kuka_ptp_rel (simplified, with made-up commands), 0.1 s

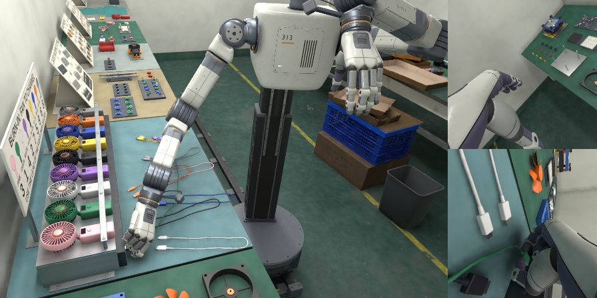R joints 16 32 -4 68 14 -35 -30, 614 -527 9, 20 -60 -78, 95 32 0, 3, tips 20 34 105, 18 59 108, 7 45 63, -10 42 56, -22 42 51. L joints 104 12 -74 81 66 -96 64, 607 -14 497, 0 0 -100, -100 0 0, 96, tips 15 12 123, 21 -106 124, 4 -106 125, -13 -107 122, -28 -104 102. Torso joints 792. Base. Camera 1285 -322 791, -84 6 -54, 4 100 5

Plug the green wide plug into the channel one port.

R: PTP_REL {A1 0.76, A2 -1.07, A3 0.75, A4 -0.72, A5 -2.51, A6 -0.82, A7 1.52}
R: GRIP(0.0)
L: PTP_REL {A1 0.00, A2 -0.16, A3 -0.05, A4 -0.23, A5 -0.03, A6 0.04, A7 -0.06}
